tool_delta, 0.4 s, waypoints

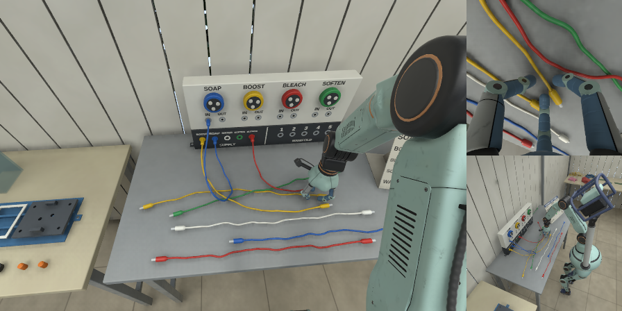R 288 656 390, 1 100 1, 92 -1 38, 30, tips 0 -23 146, 20 12 147, -20 12 146. Base. Head -6 49. Camera 676, 0 75 66, 100 0 0

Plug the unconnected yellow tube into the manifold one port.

R500500504500500500501t500499500i500500500m499499500 B500500500
